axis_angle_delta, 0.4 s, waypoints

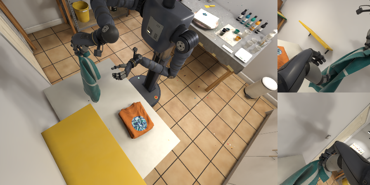R 623 -40 522, 25 -27 -93, 63 -68 37, 0, tips 14 37 125, 22 52 126, 5 52 127, -13 47 122, -28 49 110. L 470 33 330, 90 -43 -9, -44 -88 -17, 42, tips 15 -18 124, 21 -75 125, 4 -75 125, -13 -75 122, -28 -78 109. Base. Camera 731 473 1040, -37 -27 -89, -77 62 13

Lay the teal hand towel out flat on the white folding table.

right position: 0.0 0.0 0.0; thumb: 0.6 4.1 -2.2; index: -0.5 -2.6 -1.3; middle: 0.0 -1.5 -0.8; ring: 0.0 0.0 0.0; little: 0.0 0.0 0.0
left position: 1.4 -0.1 0.2; rotation: -0.09 -0.75 0.65 2.8; gripper: 3.6; thumb: 0.1 -0.7 -0.1; index: 0.0 0.3 0.0; middle: 0.0 0.3 0.0; ring: 0.0 0.3 0.0; little: 0.0 0.3 0.0
base: 0.0 0.0 0.0
